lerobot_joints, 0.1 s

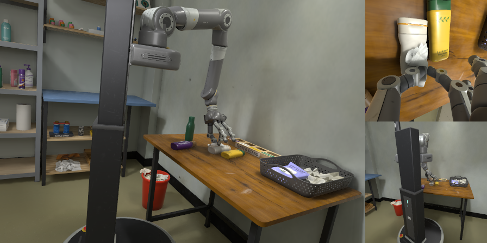R joints -28 69 6 108 111 -39 7, 465 129 821, 17 -42 -89, 33 -83 45, 0, tips 0 -13 175, 30 95 176, 0 9 178, -30 95 176. Torso joints 968. Base. Camera -46 -1096 1162, 23 95 -19, 97 -21 13
{"j1.pos": -28.0, "j2.pos": 68.9, "j3.pos": 6.5, "j4.pos": 108.4, "j5.pos": 111.3, "j6.pos": -38.6, "j7.pos": 6.6, "grip.pos": 0, "thumb_x.pos": 0.0, "thumb_y.pos": -13.1, "thumb_z.pos": 175.2, "index_x.pos": 30.3, "index_y.pos": 94.9, "index_z.pos": 176.2, "middle_x.pos": 0.0, "middle_y.pos": 9.3, "middle_z.pos": 178.2, "ring_x.pos": -30.3, "ring_y.pos": 94.9, "ring_z.pos": 176.2, "t1.pos": 967.7, "forward.pos": 0.0, "left.pos": 0.0, "turn_left.pos": 0.0}

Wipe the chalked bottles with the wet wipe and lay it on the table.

{"j1.pos": -28.3, "j2.pos": 68.9, "j3.pos": 6.3, "j4.pos": 108.9, "j5.pos": 111.0, "j6.pos": -38.4, "j7.pos": 7.3, "grip.pos": 0, "thumb_x.pos": 0.0, "thumb_y.pos": 4.9, "thumb_z.pos": 166.8, "index_x.pos": 30.3, "index_y.pos": 95.4, "index_z.pos": 175.8, "middle_x.pos": 0.0, "middle_y.pos": -19.9, "middle_z.pos": 162.3, "ring_x.pos": -30.3, "ring_y.pos": 95.4, "ring_z.pos": 175.8, "t1.pos": 967.6, "forward.pos": 0.0, "left.pos": 0.0, "turn_left.pos": 0.0}
